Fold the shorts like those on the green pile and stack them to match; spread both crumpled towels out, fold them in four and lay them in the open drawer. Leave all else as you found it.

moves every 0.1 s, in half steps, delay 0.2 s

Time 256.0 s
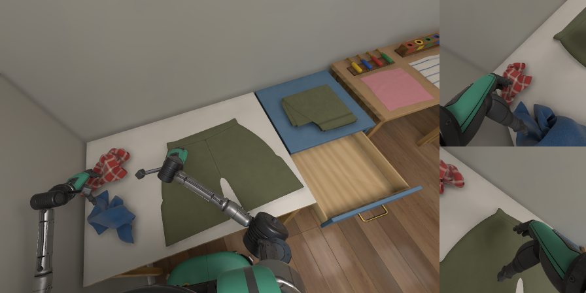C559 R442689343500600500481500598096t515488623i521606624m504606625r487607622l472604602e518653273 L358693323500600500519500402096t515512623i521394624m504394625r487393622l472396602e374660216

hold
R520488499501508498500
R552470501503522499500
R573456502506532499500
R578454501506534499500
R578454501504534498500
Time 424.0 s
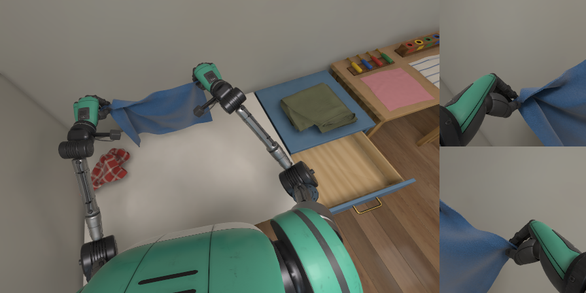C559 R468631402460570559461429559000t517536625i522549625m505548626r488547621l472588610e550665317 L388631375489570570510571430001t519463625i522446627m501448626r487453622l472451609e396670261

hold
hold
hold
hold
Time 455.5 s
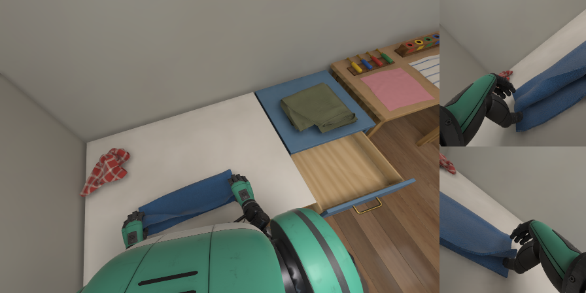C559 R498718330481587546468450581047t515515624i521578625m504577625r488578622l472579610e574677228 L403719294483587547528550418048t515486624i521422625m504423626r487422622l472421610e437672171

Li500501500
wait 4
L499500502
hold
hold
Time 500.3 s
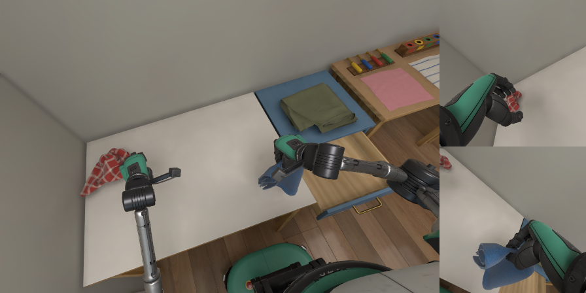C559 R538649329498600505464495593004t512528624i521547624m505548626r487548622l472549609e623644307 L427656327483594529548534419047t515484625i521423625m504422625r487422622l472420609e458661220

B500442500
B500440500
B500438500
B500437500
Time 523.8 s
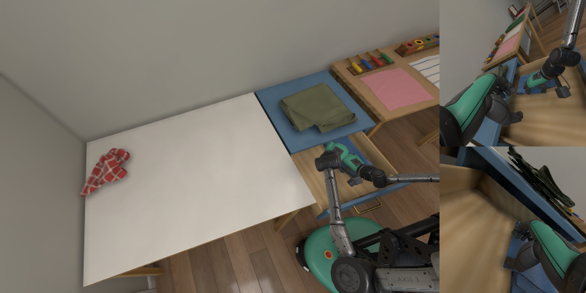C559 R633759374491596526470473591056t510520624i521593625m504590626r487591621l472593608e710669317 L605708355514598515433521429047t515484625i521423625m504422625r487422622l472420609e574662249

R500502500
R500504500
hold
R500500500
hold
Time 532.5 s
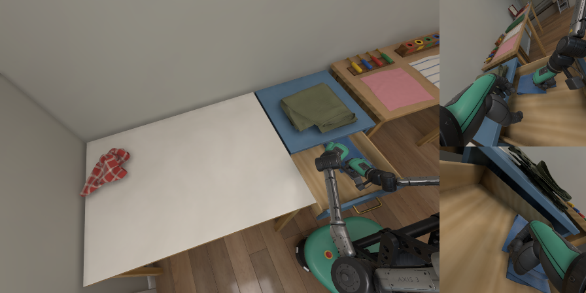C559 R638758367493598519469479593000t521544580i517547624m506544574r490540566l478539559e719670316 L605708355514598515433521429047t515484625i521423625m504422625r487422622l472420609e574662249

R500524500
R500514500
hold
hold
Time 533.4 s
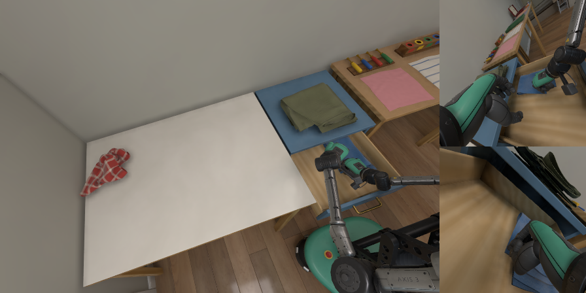C559 R637764369493598520469479593000t521544580i517547624m506544574r490540566l478539559e713670316 L605708355514598515433521429047t515484625i521423625m504422625r487422622l472420609e574662249

hold
R504504493
R506504487i499502501
R508504484
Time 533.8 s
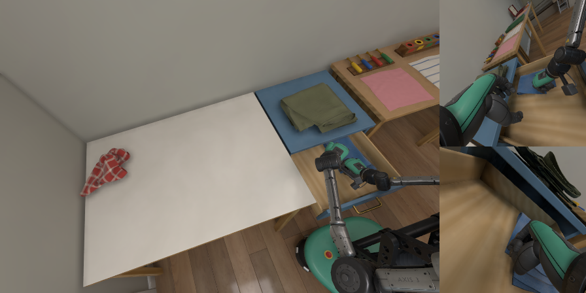C559 R637764369493598520469479593000t521544581i518548624m506544574r490540566l478539559e713670316 L605708355514598515433521429047t515484625i521423625m504422625r487422622l472420609e574662249

R510504485
R510504485i500498499
R508502484
R508502484i500499500
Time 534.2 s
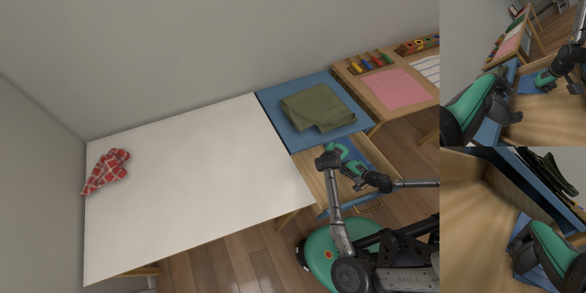C559 R639764366493598520469479593000t521544581i517550625m506544574r490540566l478539559e715670315 L605708355514598515433521429047t515484625i521423625m504422625r487422622l472420609e574662249

R508502484i499502501
R508502484
R508504484i500499500
R507504490
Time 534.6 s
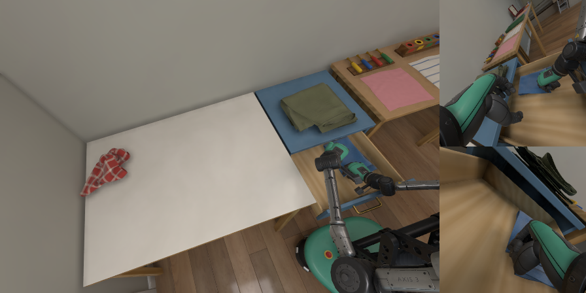C559 R640764363493598520469479593000t521544580i517550625m506544574r490540566l478539559e717671313 L605708355514598515433521429047t515484625i521423625m504422625r487422622l472420609e574662249

Ri501495499
hold
Ri500497499
hold
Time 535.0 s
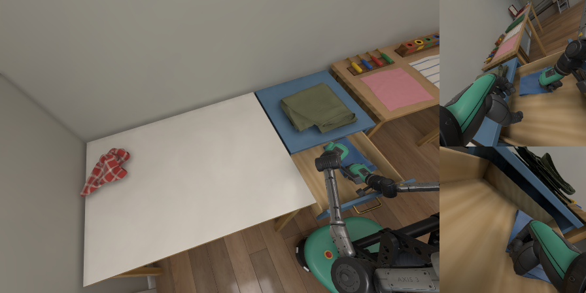C559 R641764362493598520469479593000t521544580i517549625m506544574r490540566l478539559e719671313 L605708355514598515433521429047t515484625i521423625m504422625r487422622l472420609e574662249

R502490497
R502462497i500496499e531496511
R508438505498500499500i500498499e549492520
R522428517494500498500i500501500e560486525
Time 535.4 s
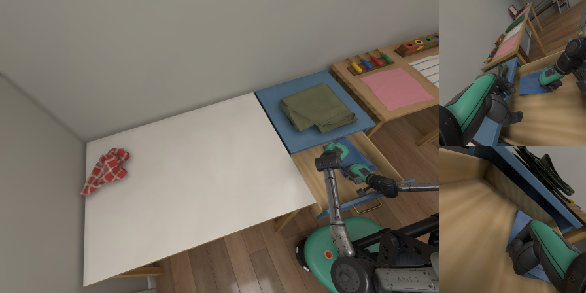C559 R641762361493598520469479593000t521544580i517547624m506544574r490540566l478539559e720671313 L605708355514598515433521429047t515484625i521423625m504422625r487422622l472420609e574662249

R535428527491500496500e565482528
R538426530491500496500i500501501e563476532
R540428531491500496500i500499500
R540428531488500497500i500499500
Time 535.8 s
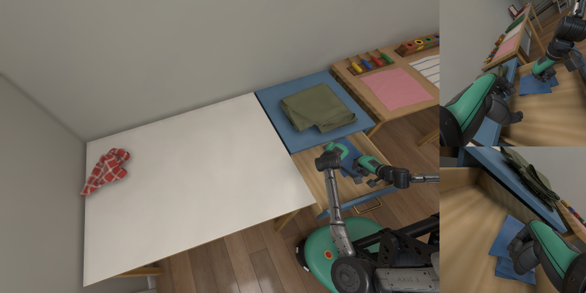C559 R646747365495599515469484594000t521544580i517547624m506544574r490540566l478539559e732669317 L605708355514598515433521429047t515484625i521423625m504422625r487422622l472420609e574662249

R538428530491500496500i500501500
R536428526492500497500
R535430523492500497500
R534430525494500498500e538464525
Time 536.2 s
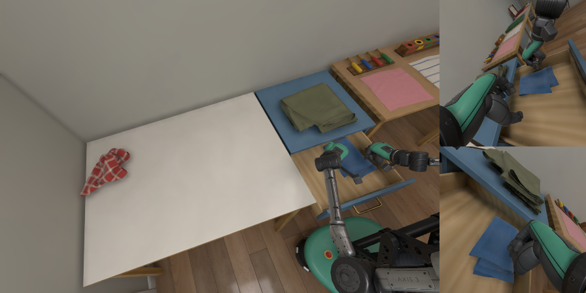C559 R655731371497600508469491595000t521544580i518546624m506544574r490540566l478539559e744663323 L605708355514598515433521429047t515484625i521423625m504422625r487422622l472420609e574662249

R535432523495500497500i500502501e538462525
R537432524495500497500
R535432523494500498500
R534430525494500498500i499501500
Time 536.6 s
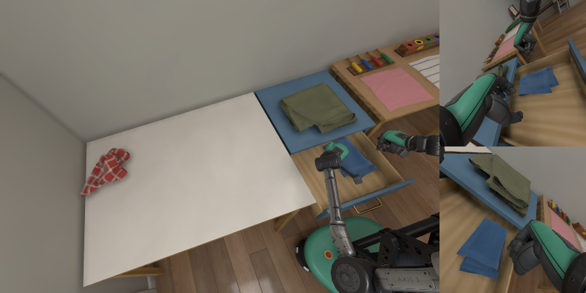C559 R662716375499600504468496595000t521544580i518546624m506544574r490540566l478539559e752656328 L605708355514598515433521429047t515484625i521423625m504422625r487422622l472420609e574661249

R528444519495500497500
R515470510
hold
hold
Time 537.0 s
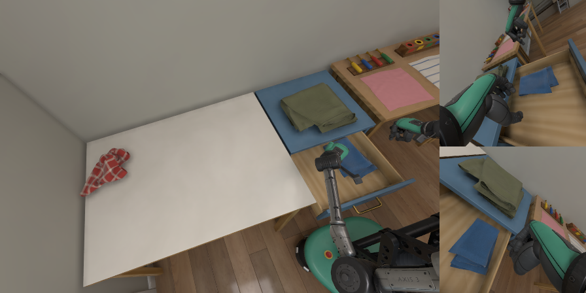C559 R669703379500600501468499595000t521544580i517546624m506544574r490540566l478539559e759649331 L605708355514598515433521429047t515484625i521423625m504422625r487422622l472420609e574661249

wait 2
Rt500500501i499504501
Rt500499514i499511503m499501507r500499504l500499501
Rt497484537i497536505m498510530r500500522l500497513
Rt493456542i501549502m498537547r498524549l499508537
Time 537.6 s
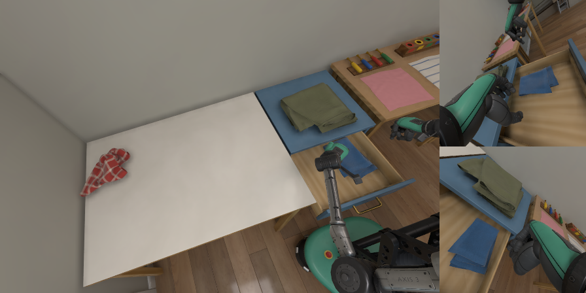C559 R669703379500600500468500595000t521544581i517547624m506544575r490540566l478539559e759648331 L605708355514598515433521429047t515484625i521423625m504422625r487422622l472420609e574661249

Rt495450527i504547497m498553540r497552550l494540546
Rt498462507m498546519r497563529l493561529
Rt500481497i503513496m501525503r500545506l496555504
Ri502507498m501514499r501518499l499527495
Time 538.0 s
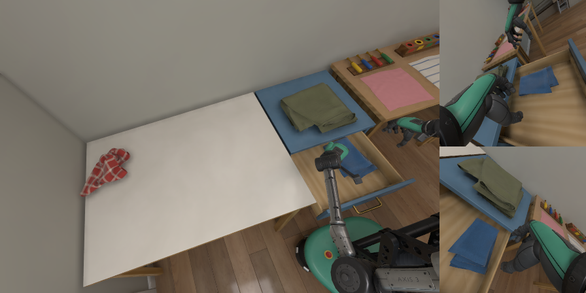C559 R669703379500600500468500595077t515500626i519597627m503586625r487575622l475561606e759648331 L605708355514598515433521429047t515484625i521423625m504422625r487422622l472420609e574661249

Rr501507499l500511495
Rl500504498
Rm500501500 B500502500
Rl501500500 B500506500
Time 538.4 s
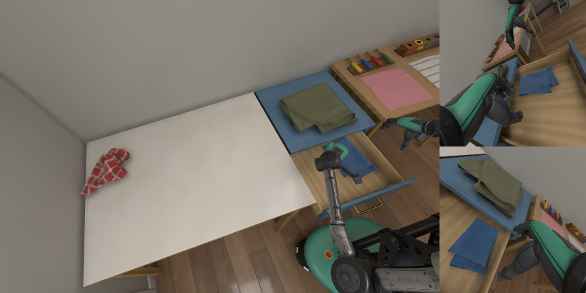C559 R669703379500600500468500595096t515488623i521605624m504606625r488606622l472602603e759648331 L605708355514598515433521429047t515484625i521423625m504422625r487422622l472420609e574661249

Rl501500500 B500511500
Rl500501500 B500516500
B500522500
B500527500
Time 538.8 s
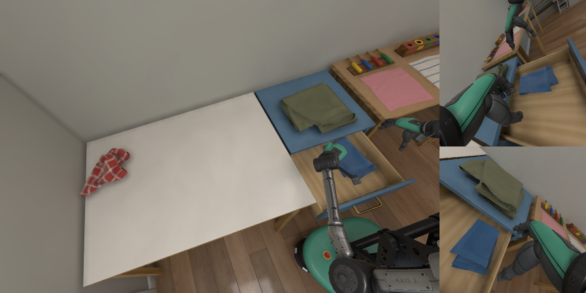C559 R667703378500600500468500595096t515488623i521606624m504606625r488607622l472604602e757648331 L602708354514598515433521429047t515484625i521423625m504422625r487422622l472420609e572661248

B500532500
B500536500
B500540500
B500543500
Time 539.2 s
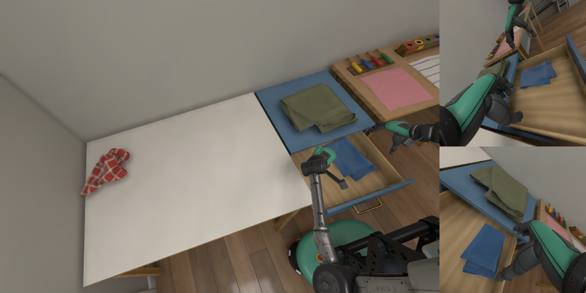C559 R655703374500600500468500595096t515488623i521606624m504606625r488607622l472603603e747648327 L590708350514598515433521429047t515484625i521423625m504422625r487422622l472420609e562661245

B500547500
B500551500
B500554500
B500556500
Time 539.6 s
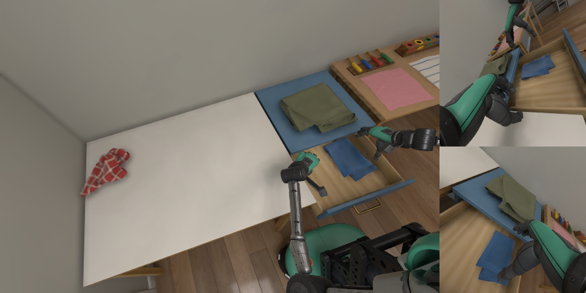C559 R637703368500600500468500595096t515488623i521606624m504606625r488607622l472603603e729648321 L572708344514598515433521429047t515484625i521423625m504422625r487422622l472420609e544661239

B500558500
B500559500
B500560500
B500561500
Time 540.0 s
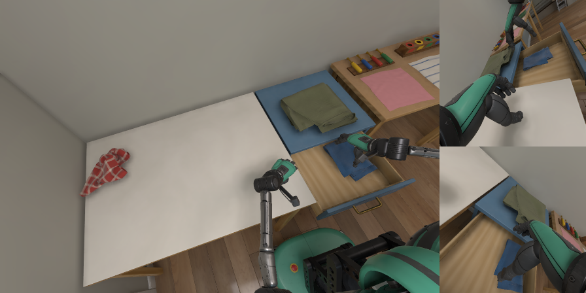C559 R613703360500600500468500595096t515488623i521606624m504606625r488607622l472604603e707648314 L549708336514598515433521429047t515484625i521423625m504422625r487422622l472420609e522661231

B500561500
B500561500
B500560500
B500559499
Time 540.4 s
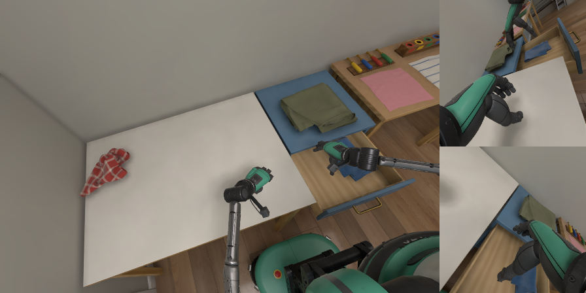C559 R589703352500600500468500595096t515488623i521606624m504606625r488607622l472604603e682648305 L524708328514598515433521429047t515484625i521423625m504422625r487422622l472420609e497661223

B500557499
B500555500
B500552500
B500549500
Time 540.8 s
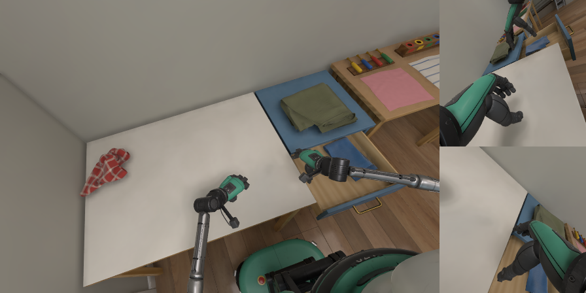C559 R565703344500600500468500595096t515488623i521606624m504606625r488607622l472604603e658648297 L500708320515598515433521429047t515484625i521423625m504422625r487422622l472420609e473661215

B500546500
B500542500
B500538500
B500534500
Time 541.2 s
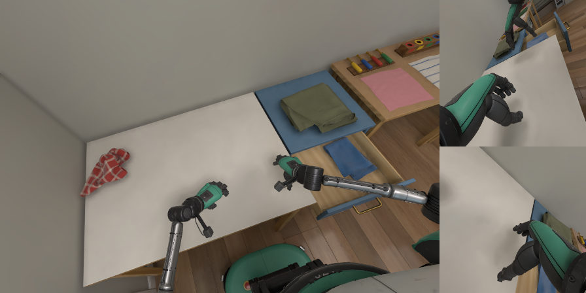C559 R545703338500600500468500595096t515488623i521606624m504606625r488607622l472604603e638648290 L481708313515598515433521429047t515484625i521423625m504422625r487422622l472420609e453661208

B500529500
B500524500
R502500501499500502500 B500519500
B500514500
